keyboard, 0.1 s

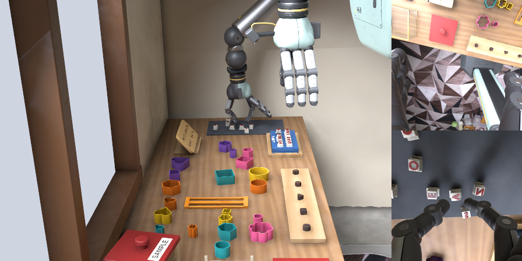R 138 680 2028, 6 100 1, 100 -6 -1, 19, tips 0 -19 145, 23 102 129, 0 17 147, -23 103 129. L 183 317 1127, 0 100 0, -8 0 100, 126, tips 0 76 145, 23 -74 147, 0 -74 147, -23 -74 147. Base. Camera 726, -2 33 94, 100 5 0

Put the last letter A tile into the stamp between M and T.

R> f6 e1 x1
